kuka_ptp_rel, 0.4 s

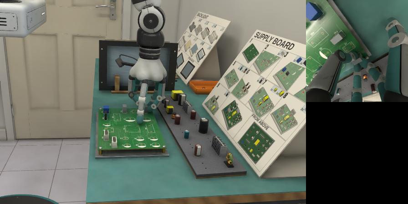R joints 14 40 119 0 21 -14, 498 -106 38, -1 0 -100, 100 0 -1, 7, tips 0 -11 146, 89 -29 145, 7 10 145, -6 10 146, -89 -29 145. Torso joints 745. Base. Camera 366 -926 376, 17 92 -36, 99 -16 7

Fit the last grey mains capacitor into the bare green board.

PTP_REL {A1 -0.06, A2 -0.01, A3 0.03, A4 0.01, A5 -0.04, A6 0.04}
GRIP(13.0)
SET_thumb({thumb_x 0.0, thumb_y -22.8, thumb_z 12.2})
SET_middle({middle_x 10.5, middle_y 14.8, middle_z 9.8})
SET_ring({ring_x -11.3, ring_y 17.2, ring_z 10.8})
